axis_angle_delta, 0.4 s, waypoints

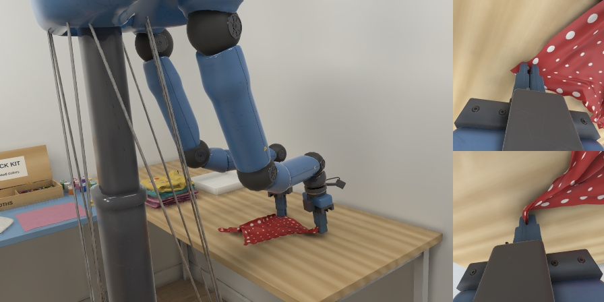R 505 -9 824, 14 1 -99, 0 100 1, 3. L 499 214 814, 3 -5 -100, -87 -49 0, 6. Base. Camera -304 -1041 1368, 42 88 -20, 89 -44 -7

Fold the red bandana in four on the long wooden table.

right position: 0.0 0.0 0.0; gripper: 0.5
left position: -0.3 1.7 -0.3; rotation: 0.74 0.67 0.05 0.2; gripper: 0.8
base: 0.0 0.0 0.0
